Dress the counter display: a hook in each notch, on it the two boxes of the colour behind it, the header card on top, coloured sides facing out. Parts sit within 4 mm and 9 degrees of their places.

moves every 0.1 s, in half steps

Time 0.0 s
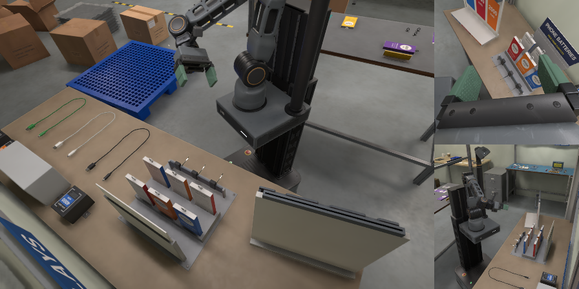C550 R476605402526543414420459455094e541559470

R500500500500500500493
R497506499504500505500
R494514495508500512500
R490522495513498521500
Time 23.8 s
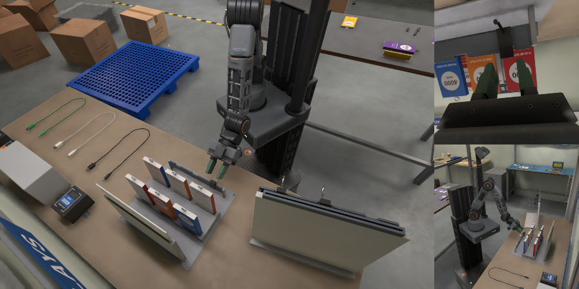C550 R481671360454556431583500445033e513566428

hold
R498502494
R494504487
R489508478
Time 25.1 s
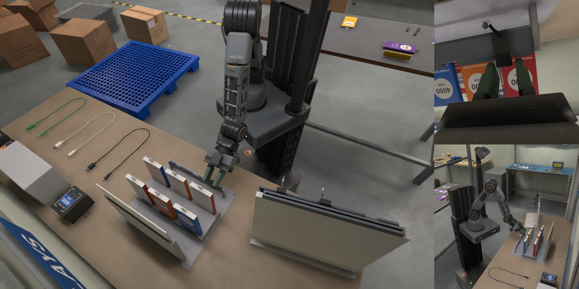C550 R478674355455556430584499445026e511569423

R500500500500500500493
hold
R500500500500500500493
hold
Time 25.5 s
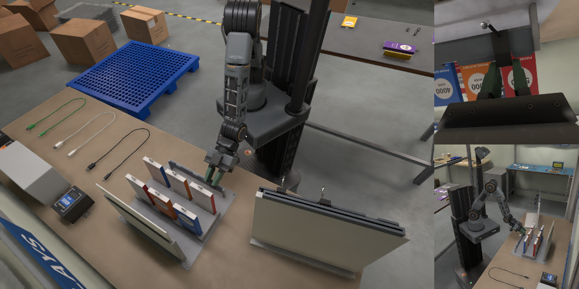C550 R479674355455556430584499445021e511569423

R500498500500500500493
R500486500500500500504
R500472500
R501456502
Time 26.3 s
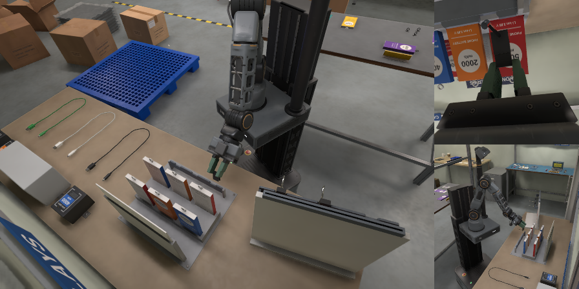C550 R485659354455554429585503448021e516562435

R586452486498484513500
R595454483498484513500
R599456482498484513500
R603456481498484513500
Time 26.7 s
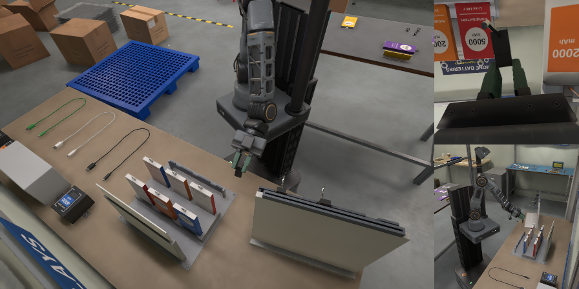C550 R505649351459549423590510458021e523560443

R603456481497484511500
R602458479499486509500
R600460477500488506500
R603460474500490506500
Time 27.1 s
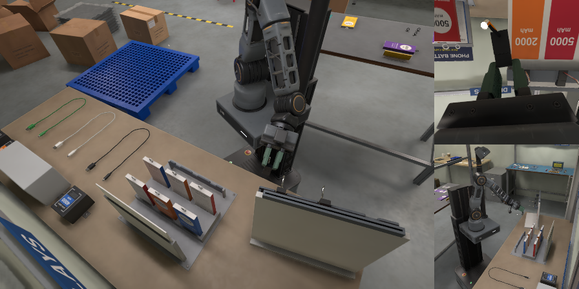C550 R528640346463545419593516467021e528559446

R601464473501490504500
R599466469503492503500
R598464465503494501500
R594464458504498499500
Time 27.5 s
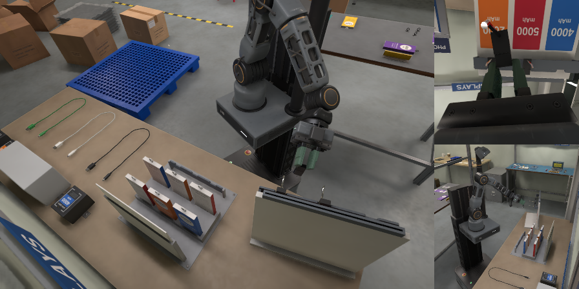C550 R549632339466546418594518472021e533561443

R588462447505500496500
R576460435506504492500
R567456425505506490500
R556456418504506486500
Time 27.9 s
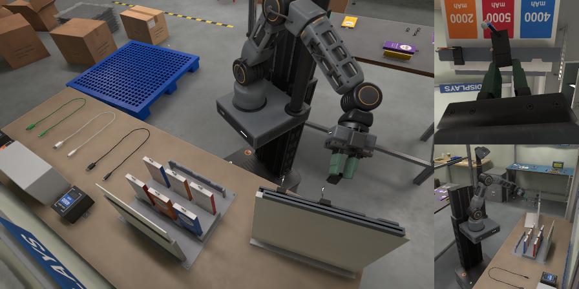C550 R565624325466552421594514469021e541565433

R546456412503506484500
R537456411503506482500
R529460418501504483500
R518470438498502486500
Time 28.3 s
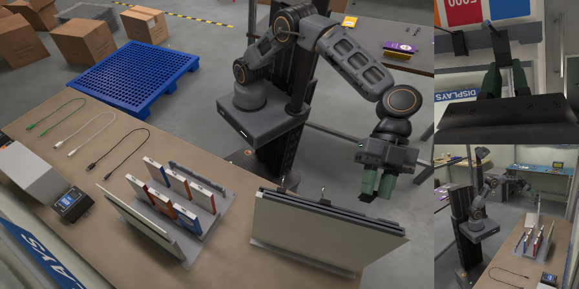C550 R573615307470557424594503466021e547575421

R508480460497500490500
R502490480
hold
hold
hold
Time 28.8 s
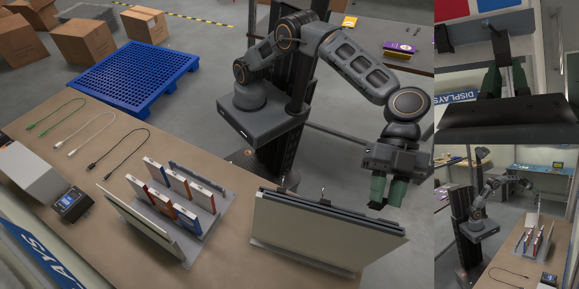C550 R573613303472557423594500466021e548578417

R495498491
R490498480499502498500
R488506476
R490514480
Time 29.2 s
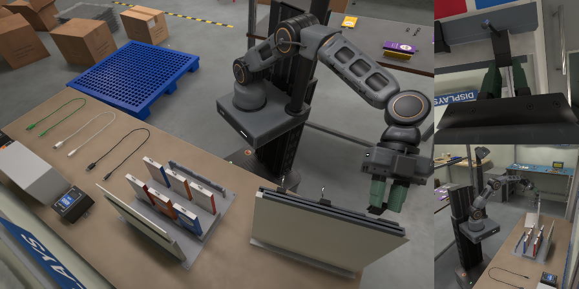C550 R572613300472557423594499465021e548580414

R495520489497500499500
R497524497
R500524500498500501500
R500522500
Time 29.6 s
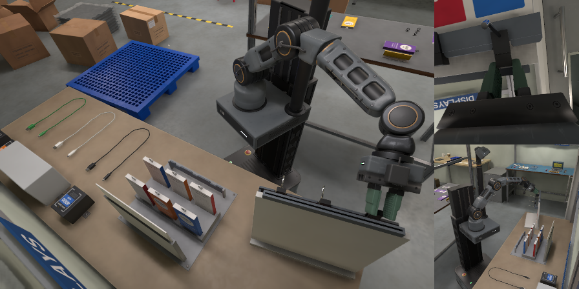C550 R571618299472556422594499465021e548581413

R501520502496500501500
R501514502494500502500
R501506502
hold
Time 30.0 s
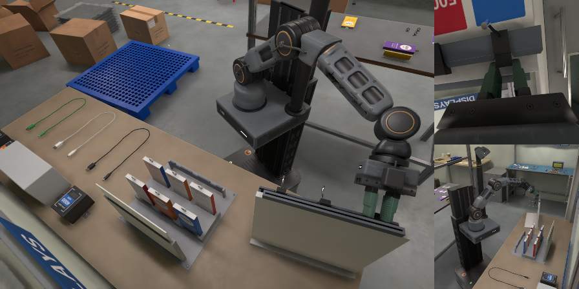C550 R571621299471554421594499465021e548581413

hold
R500500500500500500512
hold
hold
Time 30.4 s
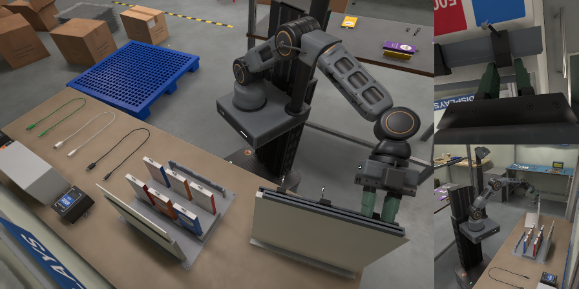C550 R571622299472554421594499465032e548581413

hold
R499498503
R502492512
R508484525
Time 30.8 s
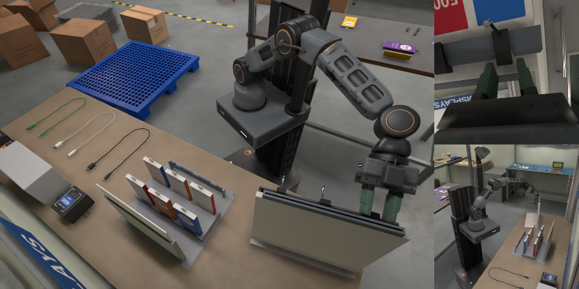C550 R572620300472554421594499465033e548580414

R515472548
R516466564501500502540
R500472567499500504540
R475486562497500505540
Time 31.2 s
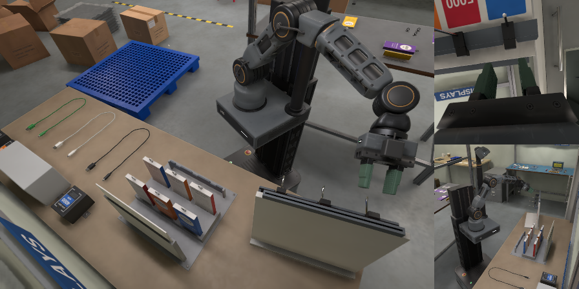C550 R573615313471553420594500466042e547573423

R445502559496500508540
R425510561497500509540
R412514561496500508500
R409518558494500506500
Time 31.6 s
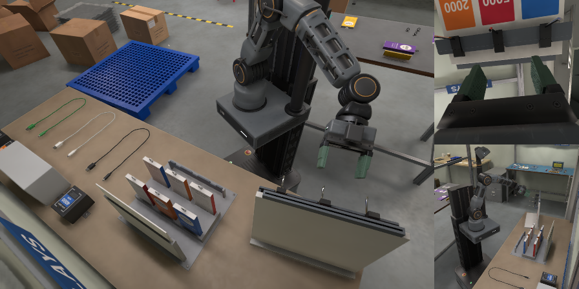C550 R557617326468548419594504466078e538564435

R406520554495502506500
R405522551497502505500
R404524547497504503500
R403526545496504501500
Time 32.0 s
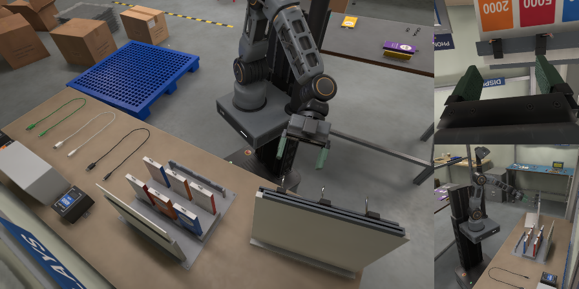C550 R539621335466545418593506465086e529559446

R400530543498506501500
R401532539499508498500
R403536532501510497500
R401542526505510496500
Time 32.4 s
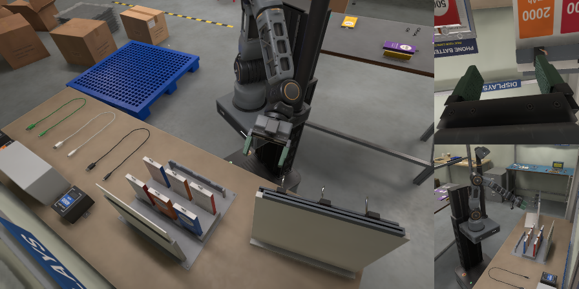C550 R516629345462545420591505459086e525558453

R402548516507512496500
R404552509506512494500
R404556502506514494500
R404556501508514491500
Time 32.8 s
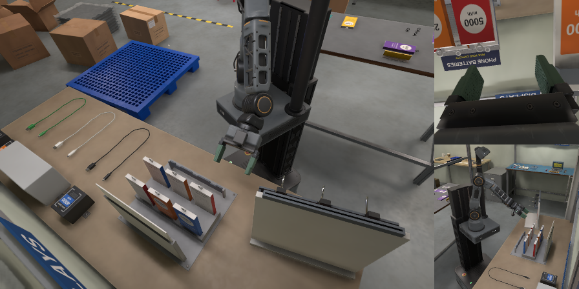C550 R495641346457551426587503451086e522559448

R411552498508512491500
R417550496506510492500
R438536496505508494500
R462522499503506495500
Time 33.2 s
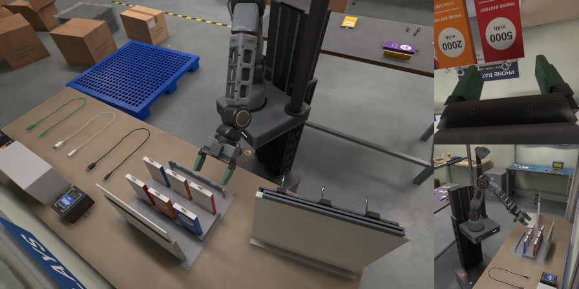C550 R480649346455557431584501446086e517561439

R484508501
hold
hold
hold
R496510489500502500500
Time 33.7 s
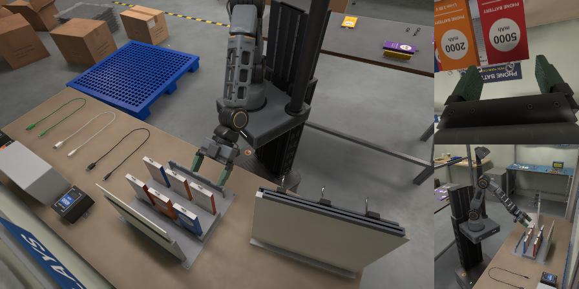C550 R478650346455557431584500445086e516562438

R489520478500504500500
R484522469
R480518469499502503500
R481512472
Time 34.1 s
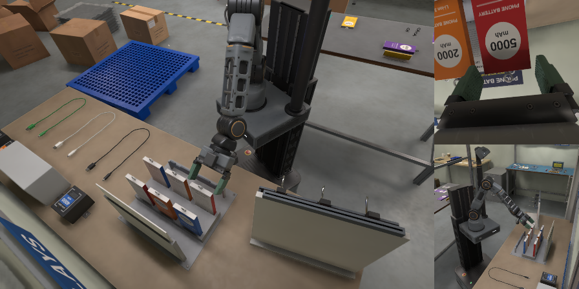C550 R476654341454557432583500444086e514565430

R485510478500500500500
R492506488
hold
hold
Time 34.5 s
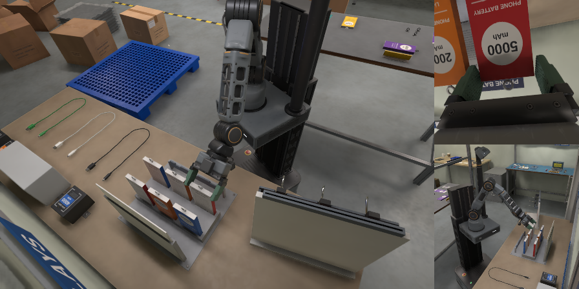C550 R473656337453557432582500443086e512567427

R500498500500500500497
R500498500500500500496
R500500500
hold
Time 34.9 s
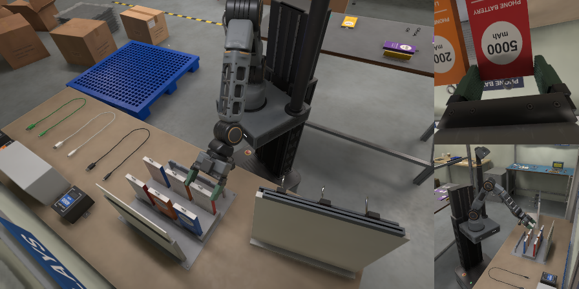C550 R473656337453557432582500443082e512567427

R500500500500500500497
hold
R500500500500500500497
hold
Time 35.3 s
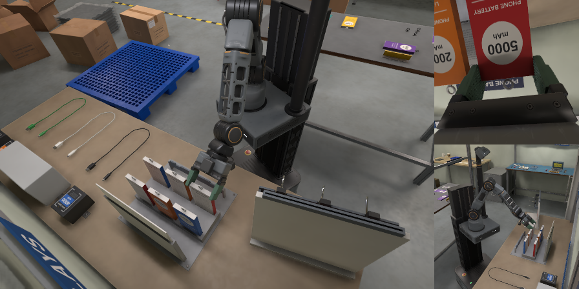C550 R473656337453557432582500443078e512567427

R500498500
R500486500
R500468500
R500452500
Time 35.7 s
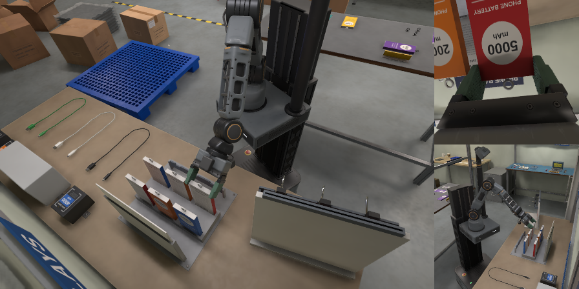C550 R473652337453557432582500443078e513566429

R503442501
R511440503
R525444507500498500500
R552454513500496500500
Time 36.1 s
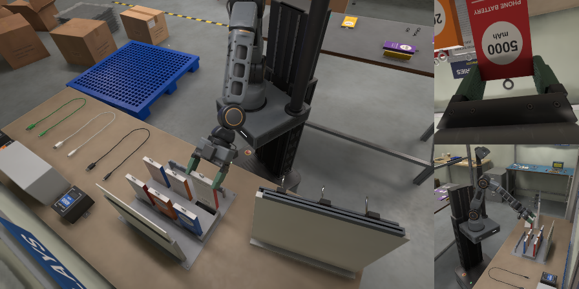C550 R477640338454557432583500444078e516562437

R577462518500494500500
R599466522500492500500
R606468524501490502500
R610474523501490502500
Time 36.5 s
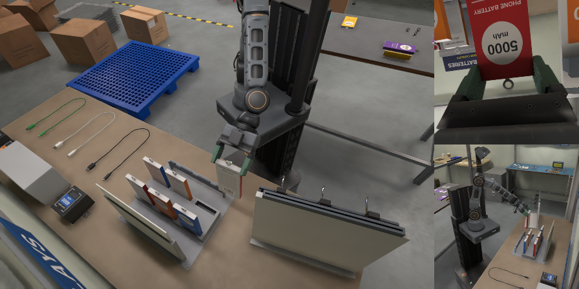C550 R495633342458557429586500449078e521559448

R612480522500490500500
R612486516500490500500
R614492509502490499500
R615502494500490500500
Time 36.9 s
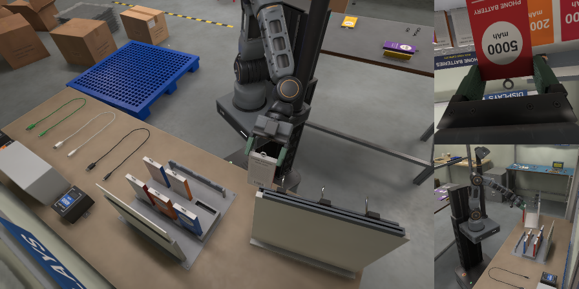C550 R519630345463557427589501455078e525558453

R613510480500492500500
R608518464500490500500
R602524452500490500500
R592526444500490500500
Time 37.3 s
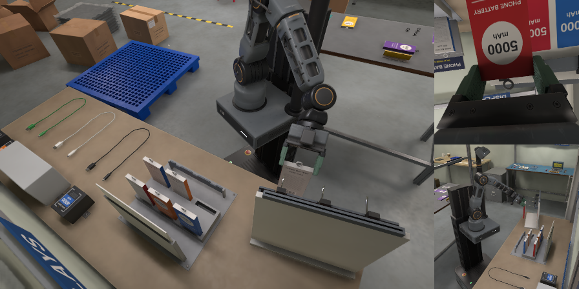C550 R544634337468558425592501461078e531560443

R583526443500492500500
R561518454500494500500
R537512470499496498500
R517504486
